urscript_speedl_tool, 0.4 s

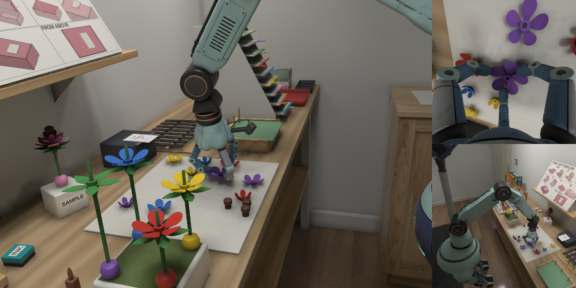R -13 410 878, 13 97 18, -61 22 -76, 47, tips 0 -33 135, 27 15 132, -27 15 133. Base. Camera 1236, -3 36 93, 100 7 0

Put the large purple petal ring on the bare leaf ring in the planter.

speedl(in_tool([-0.001, -0.020, -0.076, 0.00, 0.00, 0.00]), a=5)
rq_move(198)
set_thumb([0.000, 0.000, 0.000])
set_index([0.000, 0.000, 0.000])
set_middle([0.000, 0.000, 0.000])
set_base([0.000, 0.000, 0.000])
